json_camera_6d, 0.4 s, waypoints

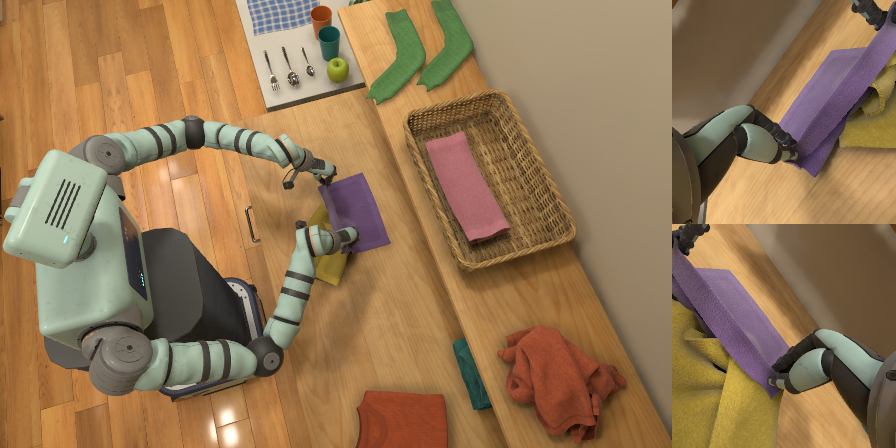R 32 55 1346, 7 36 93, 89 -45 11, 3, tips 13 28 105, 18 43 106, 4 43 106. L -28 -125 1423, 7 38 92, -99 11 4, 0, tips 13 -31 106, 19 -44 106, 1 -42 105. Base. Camera 2130, -4 -38 -93
{"right": {"position": [0.032, 0.055, 1.346], "rotation": [-0.458, -0.816, 0.353, 0.886, -0.450, 0.109], "gripper": 0.003, "thumb": [0.013, 0.028, 0.105], "index": [0.018, 0.043, 0.106], "middle": [0.004, 0.043, 0.106]}, "left": {"position": [-0.028, -0.125, 1.423], "rotation": [0.089, 0.920, -0.382, -0.993, 0.110, 0.035], "gripper": 0.000, "thumb": [0.013, -0.031, 0.106], "index": [0.019, -0.044, 0.106], "middle": [0.001, -0.042, 0.105]}, "base": [0.000, 0.000, 0.000]}

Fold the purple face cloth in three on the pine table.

{"right": {"position": [0.045, 0.058, 1.361], "rotation": [-0.478, -0.807, 0.347, 0.878, -0.447, 0.170], "gripper": 0.000, "thumb": [0.016, 0.056, 0.093], "index": [0.016, 0.025, 0.097], "middle": [0.004, 0.032, 0.100]}, "left": {"position": [-0.017, -0.123, 1.439], "rotation": [0.081, 0.921, -0.381, -0.997, 0.080, -0.018], "gripper": 0.000, "thumb": [0.016, -0.062, 0.092], "index": [0.015, -0.024, 0.097], "middle": [0.004, -0.034, 0.100]}, "base": [0.000, 0.000, 0.000]}
